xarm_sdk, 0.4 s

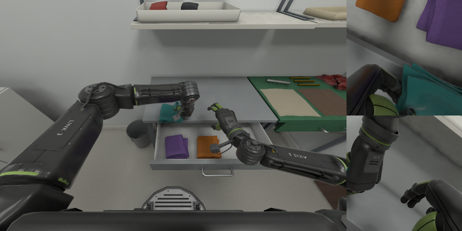R 446 -188 850, 64 12 -76, 75 13 65, 72, tips 15 3 124, 24 90 125, 7 90 125, -10 40 66, -21 39 59. L 532 -24 808, 58 54 -61, 10 70 71, 2, tips 16 -37 125, 24 -55 125, 6 -53 125, -10 -43 56, -22 -42 51. Base. Head 0 50. Camera 99 -2 1279, 64 0 -77, 0 -100 0
right.set_servo_cartesian([445.8, -188.3, 850.2, 139.3, -0.3, 100.4])
right.set_gripper_position(636)
right.move_thumb(15.0, 3.4, 124.3)
right.move_index(23.9, 90.1, 125.2)
right.move_middle(6.8, 90.4, 124.9)
right.move_ring(-9.9, 40.1, 66.0)
right.move_little(-21.1, 39.4, 59.3)
left.set_servo_cartesian([532.3, -23.6, 807.8, 130.7, 20.8, 149.8])
left.set_gripper_position(18)
left.move_thumb(16.3, -37.1, 124.6)
left.move_index(23.5, -54.7, 125.4)
left.move_middle(6.4, -53.5, 124.6)
left.move_ring(-10.2, -42.7, 55.8)
left.move_little(-21.9, -41.8, 50.8)
base.move(0.0, 0.0, 0.0)
head.move(0.0, 49.9)

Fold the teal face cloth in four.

right.set_servo_cartesian([445.9, -188.3, 850.2, 139.3, -0.2, 100.4])
right.set_gripper_position(642)
right.move_thumb(15.1, 2.9, 124.3)
right.move_index(23.8, 90.8, 125.2)
right.move_middle(6.7, 90.6, 124.9)
right.move_ring(-9.9, 40.6, 65.6)
right.move_little(-21.6, 39.3, 59.5)
left.set_servo_cartesian([531.8, -22.7, 804.3, 130.7, 20.8, 149.2])
left.set_gripper_position(0)
left.move_thumb(16.1, -52.4, 118.9)
left.move_index(22.2, -49.0, 123.2)
left.move_middle(5.8, -48.5, 122.2)
left.move_ring(-10.3, -42.8, 55.7)
left.move_little(-21.4, -41.7, 51.1)
base.move(0.0, -0.3, 0.0)
